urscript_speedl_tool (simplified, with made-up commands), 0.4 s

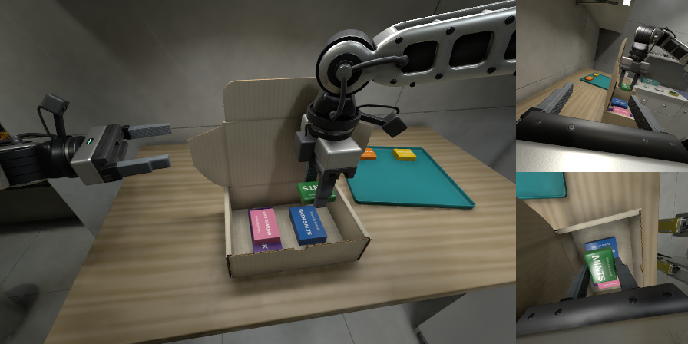R 102 274 278, 0 100 0, 14 0 -99, 44. L -170 212 332, 96 0 28, 28 0 -96, 100. Base. Head -4 40. Camera 1280, 0 64 77, 100 0 0

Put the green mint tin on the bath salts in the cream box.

right: speedl(in_tool([-0.004, 0.000, 0.109, 0.00, 0.00, 0.00]), a=5)
right: rq_move(158)
left: speedl(in_tool([0.000, 0.000, 0.000, 0.00, 0.00, 0.00]), a=5)
left: rq_move(23)
set_base([0.000, 0.000, 0.000])
set_head([0.00, 0.00])
